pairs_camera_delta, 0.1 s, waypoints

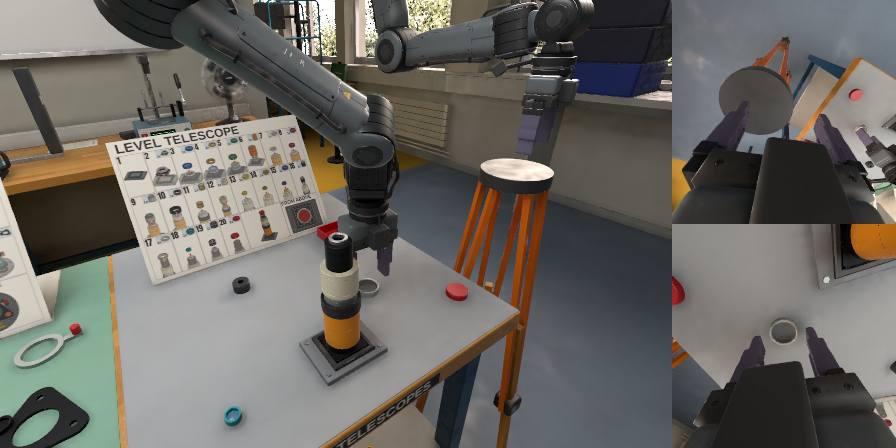R 59 92 634, 4 88 48, -90 24 -37, 60. L 391 -163 667, 4 88 48, -68 38 -63, 94. Base. Camera 1272, -4 -88 -48

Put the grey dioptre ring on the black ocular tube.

R: position x=+0 y=+4 z=+2 rotation rx=+0.2 ry=-0.3 rz=+0.1 | base forward=+0 left=+0 turn_left=+0.0
